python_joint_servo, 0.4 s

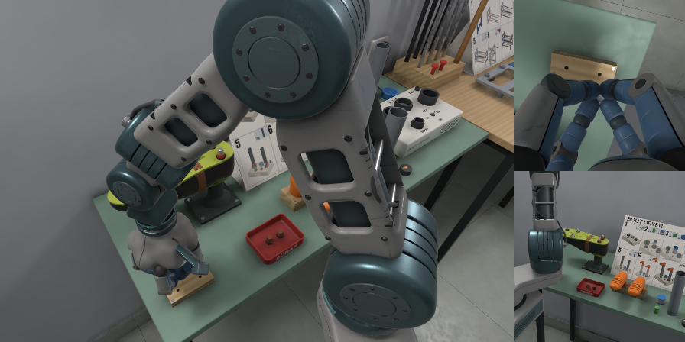R joints 32 -65 21 127 0 32 -24, 464 79 84, 0 0 -100, 55 84 0, 7, tips 0 -12 157, 13 0 157, 0 15 157, -13 0 157. Torso joints 583. Base. Camera 123 151 677, 56 -43 -71, -59 -81 2
arm.servo_j([0.563, -1.128, 0.359, 2.214, 0.000, 0.563, -0.423])
arm.gripper.move(0.007)
arm.move_thumb(0.000, -0.012, 0.157)
arm.move_index(0.013, 0.000, 0.157)
arm.move_middle(0.000, 0.015, 0.157)
arm.move_ring(-0.013, 0.000, 0.157)
torso.move(0.583)
base.move(0.000, 0.000, 0.000)

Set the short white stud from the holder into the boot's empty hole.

arm.servo_j([0.581, -1.143, 0.141, 2.091, 0.008, 0.906, -1.012])
arm.gripper.move(0.000)
arm.move_thumb(0.000, -0.007, 0.155)
arm.move_index(0.007, 0.000, 0.154)
arm.move_middle(0.000, 0.009, 0.154)
arm.move_ring(-0.005, 0.000, 0.154)
